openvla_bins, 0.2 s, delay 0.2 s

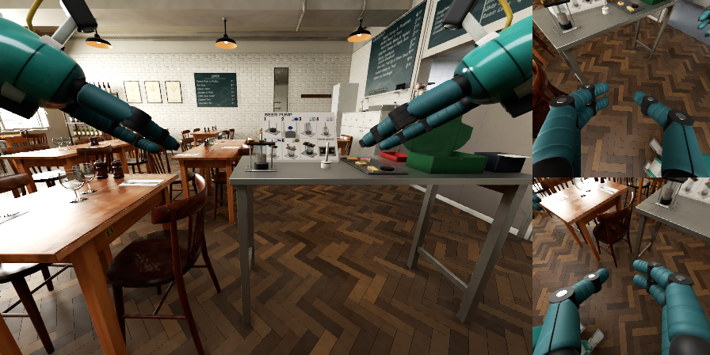R 156 -56 264, -54 40 74, 74 -20 65, 34, tips 0 -26 146, 12 24 147, -12 25 147. L -145 -51 261, 55 40 73, 73 19 -66, 33, tips 0 26 145, 12 -25 147, -12 -25 147. Base. Head 0 17. Camera 235, 0 -96 -29

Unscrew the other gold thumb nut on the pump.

128 128 128 128 128 128 68 128 128 128 128 128 128 128 128 128 128 128 128 128 128 128 68 128 128 128 128 128 128 128 128 128 168 130 128 128 128
